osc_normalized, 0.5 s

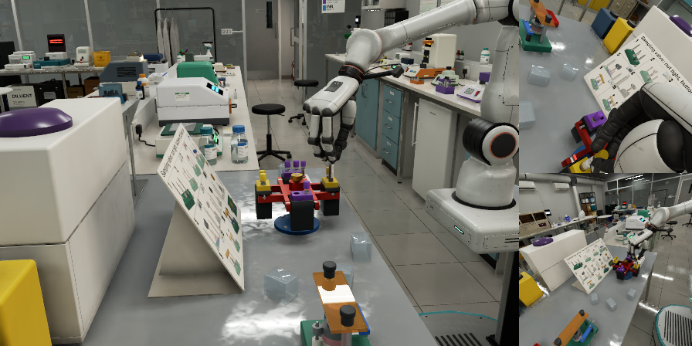R 538 89 1046, 3 3 -100, 84 54 4, 5, tips 21 52 176, 34 78 177, 8 80 177, -14 61 79, -32 59 72. Base. Camera 839 1198 1374, -10 -94 -31, -99 11 -2

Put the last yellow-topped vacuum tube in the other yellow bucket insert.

[0.002, 0.000, -0.229, 0.000, 0.000, 0.000, 1.00, 0.000, 0.000, 0.000, 0.000, 0.000, 0.000, 0.000, 0.000, 0.000, 0.000, 0.000, 0.000, 0.000, 0.000, 0.000, 0.000, 0.000, 0.000]
